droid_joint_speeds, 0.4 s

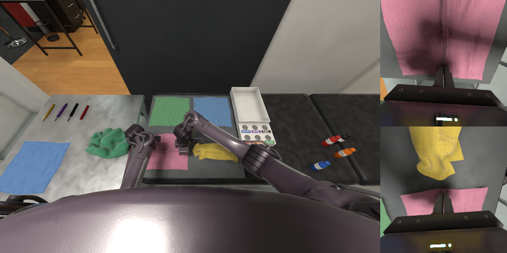R joints 37 3 -60 64 -78 -57 40, 411 34 19, 0 -1 -100, -100 -1 0, 3. L joints -2 0 -8 92 64 -89 34, 404 244 19, -1 0 -100, -100 0 1, 3. Torso joints 750. Base. Camera 123 1 749, 52 1 -85, 1 -100 0

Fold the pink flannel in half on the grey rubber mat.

[0.30, 0.07, -0.35, 0.20, -0.25, 0.36, 0.54, 0.95, 0.00, 0.30, -0.27, 0.20, 0.13, -0.30, 0.17, 0.96, -0.002, 0.000, 0.000, 0.000]
